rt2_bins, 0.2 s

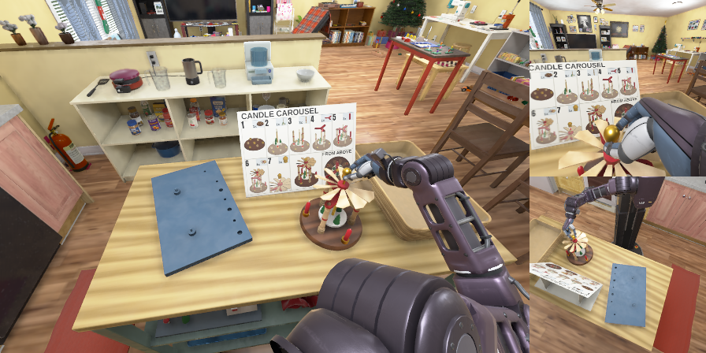R 266 -523 231, 57 27 -78, 41 -91 -1, 8, tips 14 23 104, 13 50 106, 6 37 56, -9 35 49, -18 34 45. Base. Head -43 44. Camera 108 -60 641, 52 -49 -70, -69 -73 0

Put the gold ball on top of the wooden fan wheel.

0 128 128 127 128 128 128 255 128 128 128 128 128 128 128 128 128 128 128 128 128 128 128 128 128 128 128 128
